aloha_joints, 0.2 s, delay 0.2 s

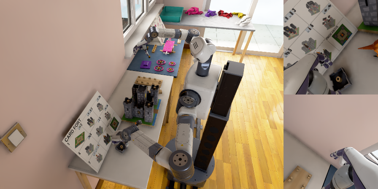R joints 117 60 -105 93 90 -63 22, 617 -316 272, 0 0 -100, 98 22 0, 96, tips 15 -13 123, 24 104 125, 6 106 125, -10 40 66, -21 39 60. L joints 94 107 -109 127 69 -43 19, 392 429 67, 0 0 -100, -99 15 0, 73, tips 15 -3 124, 24 -91 125, 6 -91 125, -10 -40 66, -21 -39 59. Torso joints 557. Base. Camera -45 977 1060, 35 -67 -65, -90 -44 -2
[1.649, 1.861, -1.899, 2.216, 1.199, -0.756, 0.329, 0.76, 0.015, -0.003, 0.124, 0.024, -0.091, 0.125, 0.006, -0.091, 0.125, -0.010, -0.040, 0.066, -0.021, -0.039, 0.059, 2.041, 1.039, -1.831, 1.625, 1.576, -1.101, 0.390, 1.00, 0.015, -0.013, 0.123, 0.024, 0.104, 0.125, 0.006, 0.106, 0.125, -0.010, 0.040, 0.066, -0.021, 0.039, 0.060, 0.557, 0.000, 0.000, 0.000]

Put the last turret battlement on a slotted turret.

[1.607, 1.825, -1.975, 2.184, 1.100, -0.657, 0.394, 0.68, 0.015, -0.009, 0.124, 0.024, -0.086, 0.125, 0.006, -0.086, 0.125, -0.010, -0.040, 0.066, -0.021, -0.039, 0.059, 2.041, 1.040, -1.831, 1.625, 1.576, -1.101, 0.390, 1.00, 0.015, -0.013, 0.123, 0.024, 0.106, 0.124, 0.006, 0.107, 0.125, -0.010, 0.041, 0.065, -0.021, 0.039, 0.060, 0.557, 0.000, 0.000, 0.000]
